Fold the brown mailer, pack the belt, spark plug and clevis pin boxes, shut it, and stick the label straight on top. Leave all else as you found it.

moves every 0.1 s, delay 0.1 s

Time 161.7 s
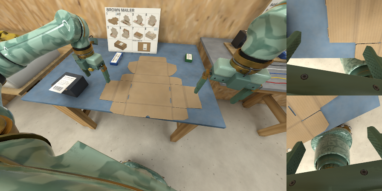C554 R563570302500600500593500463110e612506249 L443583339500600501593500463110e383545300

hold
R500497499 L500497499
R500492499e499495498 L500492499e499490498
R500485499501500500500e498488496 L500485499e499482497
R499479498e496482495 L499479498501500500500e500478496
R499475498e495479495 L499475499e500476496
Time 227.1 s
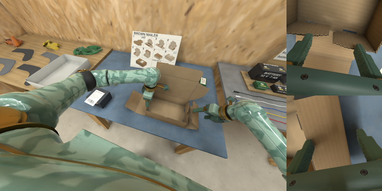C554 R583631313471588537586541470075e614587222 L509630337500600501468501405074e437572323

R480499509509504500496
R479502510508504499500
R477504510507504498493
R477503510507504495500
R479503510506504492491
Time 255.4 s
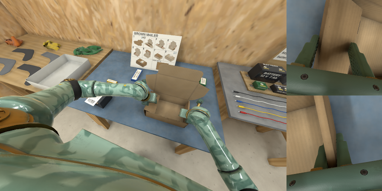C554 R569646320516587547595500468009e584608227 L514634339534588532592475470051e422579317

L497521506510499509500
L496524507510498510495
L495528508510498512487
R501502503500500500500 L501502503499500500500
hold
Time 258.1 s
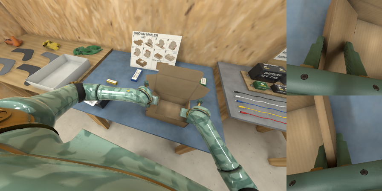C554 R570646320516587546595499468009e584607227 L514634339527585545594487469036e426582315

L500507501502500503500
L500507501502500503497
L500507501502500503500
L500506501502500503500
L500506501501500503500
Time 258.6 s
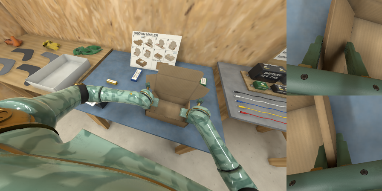C554 R569646320516587546595499468009e584607227 L514637340523585548595492469040e429583314

L500506502501500503500e506499502
L500506502501500503500
L500505502501500503500
L500505502501500503500
L501506501
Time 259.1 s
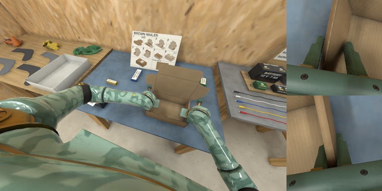C554 R569646320516587546595499468009e584607227 L514640340518585549595498469037e432584315

L500506501501499502500
L499504501
L500502501500500501500
L500501500
hold
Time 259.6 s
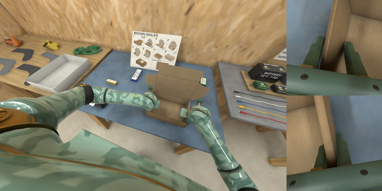C554 R569646320516587546595499468009e583607227 L514642341515585550595501469037e433585314

R500502500
R500503500500500500500 L497500501
R500504499499500501500 L494500502500500500493
L493500503
R501504499499500500500 L493501503500500501490
L494501503500500501488
L496501502
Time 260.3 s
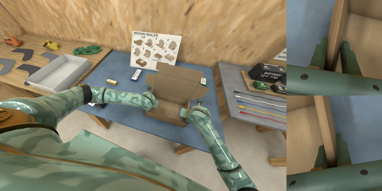C554 R569646320515588546595500468009e583608227 L512642341516585550595500469024e432584314

L496500502
L497500502501499501490
hold
hold
L500500500500500500493
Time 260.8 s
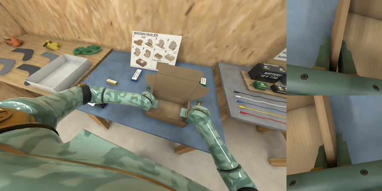C554 R569646320515588545595500468009e583608227 L511642342515585550595501469014e431584314

L500500500500500500493
L501500500500500500495
L501500500500500500495
hold
L502499500
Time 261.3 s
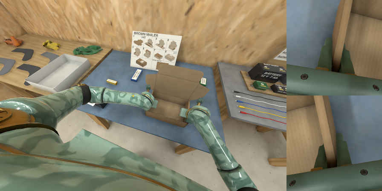C554 R569646320515588545595500468009e583608227 L511643342515585550595501469009e431584314

hold
hold
hold
hold
hold
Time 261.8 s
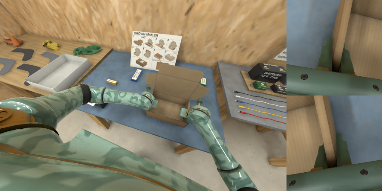C554 R569646320515588545595500468009e584608227 L511643342515585550595501469009e431584314

L501501500500500499507
L501506500
L501511500
L500516499
L500518499500500500507
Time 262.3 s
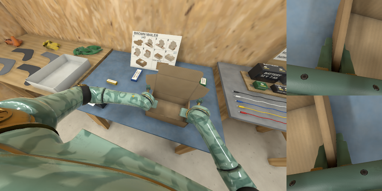C554 R569646320516588545595499468009e583607228 L511643342516585550595501469009e431585314

L500518499
L500516500501500500500
L500514500
hold
hold
hold
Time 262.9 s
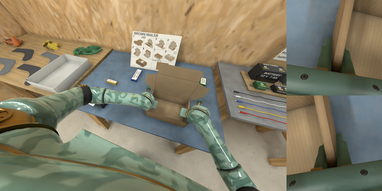C554 R569646320516588545595499468009e583608228 L511645342515586549595501469010e432585314

hold
R500501499 L500508499500500500490
R501498499499500500500 L500503498498500501500
R508498500 L508502501498501500500
R517498501499502501500 L518502504498502500500
R523499502500503501500 L525502508499503501500
R526499503500504501500 L529503510500503501500
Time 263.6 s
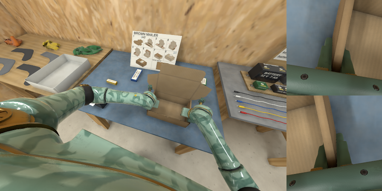C554 R572646320516588544594499467009e585607227 L514645342516587547595500468009e435585314

R524499503500503500500 L527502509500503501500
R519499502500503500500 L521502507500502500500
R510499501 L512502504
R503499500
hold
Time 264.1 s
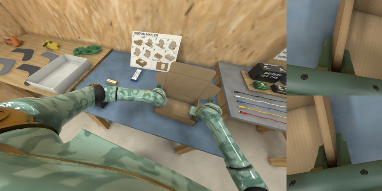C554 R584646321519588543593499462009e589605227 L527645346518587546593501463009e446585315

hold
L500502500500500501500
B502498503
R499500500500500501500 B506496507
B510493512
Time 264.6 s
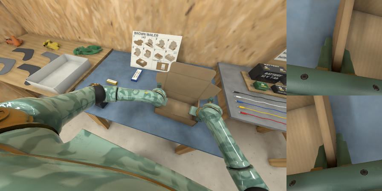C554 R584645321519588543592499462009e589605227 L527645347518587546593500463009e446585315

B513489517
B517487520
B520485524
R500500501 B523482528
B525481530
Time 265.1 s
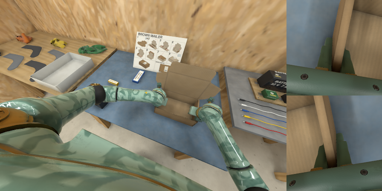C554 R584646321519588543593499462009e588605225 L527645346518587546593501463009e446585315

R500500500 B526480532
B528479533
B528479533
B528479533
L499502500 B527480532
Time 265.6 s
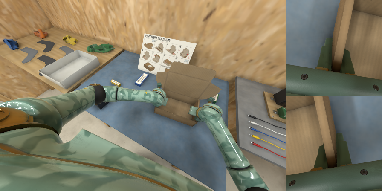C554 R584646321519588543593499462009e587605225 L527645346518587546593501463009e445585314

B525481530
B523483528
B520485525
B517487520
B513489516
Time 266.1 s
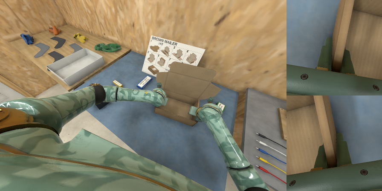C554 R584646321519588543592499462009e588605226 L527645346518587546593501463009e445585314

B509492511
B506496506
hold
hold
hold
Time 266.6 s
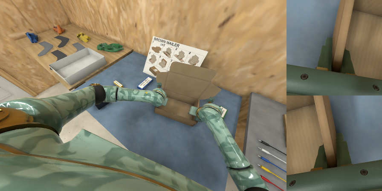C554 R584646321519588543592499462009e589605227 L527645346518587546593501463009e446585315

hold
R500500500500500500500 L500500500500500500500
Re511494502
R499499500e524486505
Re529481508
Re528479508
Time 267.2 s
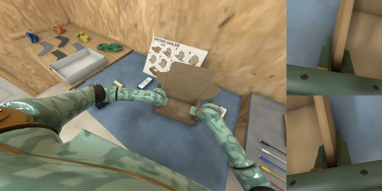C554 R584646321519588543592499462009e594602228 L527645347518587546593501463009e446585315

R499500500e526478509
Re523477511
Re521476511
R499499499e515482509
Re507492504
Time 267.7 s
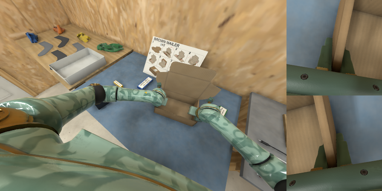C554 R584646321519588543592499461009e607590234 L527645347518587546593501463009e446585315

hold
hold
R499498500500499500516 L500498500500500500516
R499493500499499501500 L500495499499500500500
R498477498494499503500 L499482498496500502500
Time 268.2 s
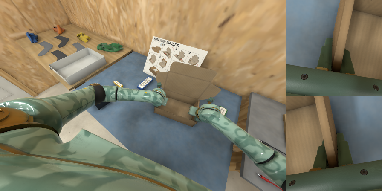C554 R584645321519588543592499462025e609588235 L527644346518587546593501462014e446585315

R496459495489497505500 L498470497492500503500
R497453491486494505500 L496465495489501505500
R502457489487491503500 L494464494489503506500
R511469491492487501500 L490465497491504505500
R517482494496483501540 L485469503494505504500
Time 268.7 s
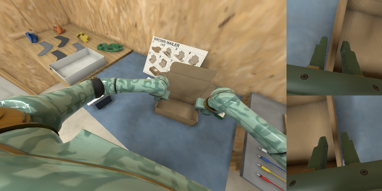C554 R583626318510595528595499470025e614579240 L526630344514594533592501460025e446578319

R521489496498482500540 L479476512497505502500
R522492497500483500540 L475484518499505500540
R523493499500482500540 L473489522500506499540
R524496500500482500524 L472493524501506499540
R526498501500483500500 L473497525501505499519
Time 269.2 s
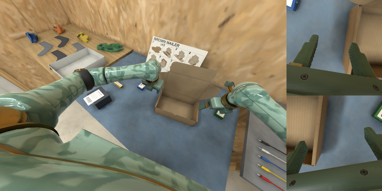C554 R594620316500596526600499503105e621573234 L514618351515595526587500450065e435571323

R527500501500482500500 L475501527501505500500
R527501503500482500500 L478503529501504500500
R529503504500482500500 L480505531502504499500
R530504505500482500500 L484506533502504499500
R530505505500483499500 L489507534501504499500
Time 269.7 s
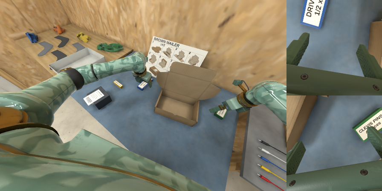C554 R609620318490597524593500537110e622570232 L501619366518595526582500443084e424569322

R532506506500483499500 L496506535501503499500
R533506506500482499500 L502506535501502500500
R533505506500482499500 L507508532501502500500
R530508504500483499500 L509512526
R519519502500489499500 L506518515
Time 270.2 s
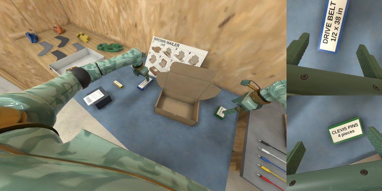C554 R627623321483597519575500566110e620569240 L499623385521594525578499438084e432569323

R508529500500495499500 L503522505502500500500
R502521500 L501515500
hold
L500499499
hold
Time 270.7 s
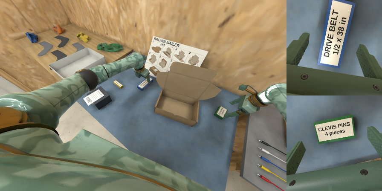C554 R632633321481597517567500574110e616571245 L501631389521594527578500437084e438572323

R500500499
hold
hold
R500499499 L499498499
hold
R500499500 L500499500
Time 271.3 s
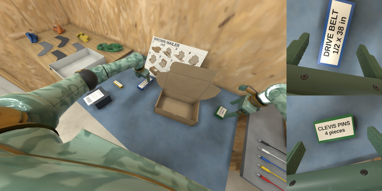C554 R632633321481597517568500574110e616571245 L501631389521594527578500438084e438572323

hold
hold
R497512503 L504512503
R494524507500501500500 L508524507
R496527506 L507527506
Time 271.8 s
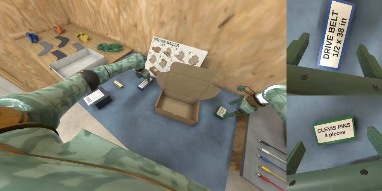C554 R632635322481597517568500574110e615572246 L501633390521594527578500438084e440572323

R499523502 L503522502
R499518499 L500518499
R499513499 L499514499
R500507500 L499508500
hold
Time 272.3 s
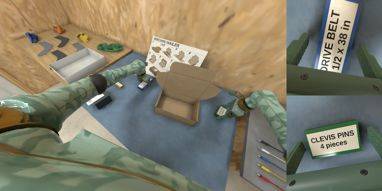C554 R631647323481597517568500573110e610574251 L503645391521594526578500438084e448575321

hold
R500499499501501500460 L500499499500500500460
R500500499501500500460 L500499500500500500460
R500500500500500500460 L500499500500500500460
R500499500500500500490 L500499500500500500490
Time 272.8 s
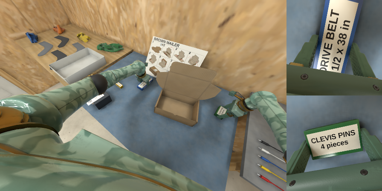C554 R631647323481597518568500573084e610575251 L503646391521594527578500438054e449575321

R500497500500500500490 L500497500500500500490
R500486499500500500490 L500486499500500500490
R499473500 L500473499
R499468499 L500468499e486487506
R500470499 L500471499
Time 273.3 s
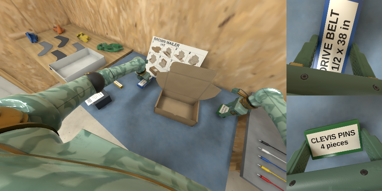C554 R631640323482597518569499573084e612574248 L503638391521594527578500438054e445574322

R500482499 L499482500
hold
R499499500
hold
hold
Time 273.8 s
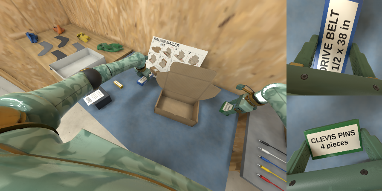C554 R631634323482597518569500573084e615572246 L503632391521594526578500438054e443571323

hold
L492487487500505499500
L483476473500509499500
L477477461499513500500
R500498499 L478483454499517500500
L485485453499519500500
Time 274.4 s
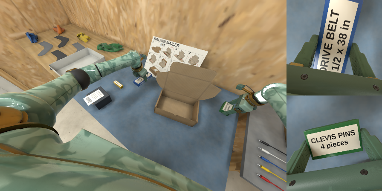C554 R631634323481597518569500573084e615572246 L498625384524594526572501431054e427570322

L492484454499519501500
L500484456498519500500
L506486460498519500500
L513488464499518500500
L519490466500518500500
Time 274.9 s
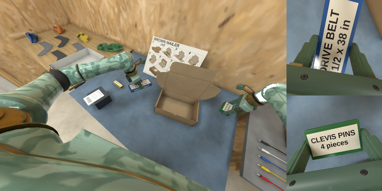C554 R631634323481597518569500573084e615572247 L495616358531594514541500409054e412568318

L526492468500519500500
L531495472499519500500
L536499476500519500500
L540501479500519500500
L544504482500518500500
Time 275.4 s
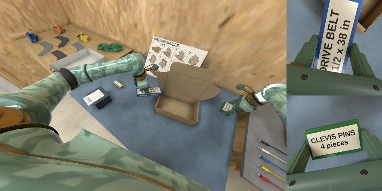C554 R631634323482597518569500573084e615572247 L510613342534594502506500400054e422569321

L548507485500517499500
L550509488501516499500
L549511491501515500500
L545516493501514500500
L539522494501512499500
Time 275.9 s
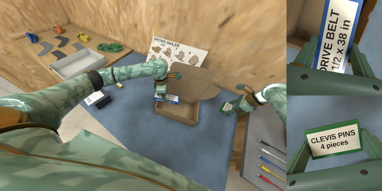C554 R631634323482597518569500573084e615572246 L536618334532594490473499404054e448572322

L523531496501507499500
L508537499
L500538500
L498536500
L499528500
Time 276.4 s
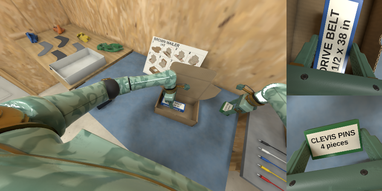C554 R631634323482597518569500573084e615572246 L548635332531594487461500408054e462579316

L499519501500500499511
L498510501
hold
L499500500
hold
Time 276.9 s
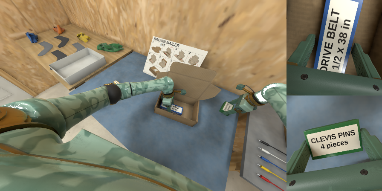C554 R631634323482597518569500573084e615572247 L548645333532594486461500408065e463583313

hold
L499478499
L498456498
L495448498500499501500
L489452497499497501500
L474463498499493501500
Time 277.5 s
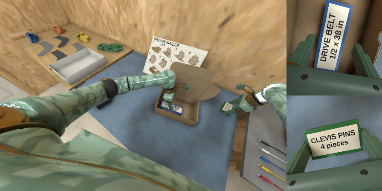C554 R631634323481597518569500573084e615572247 L547630332532594487462500407065e460578318

L459474499499490501540
L452483503499488502540
L450488509499486502540
L451493515499485502512
L452498520498484502500
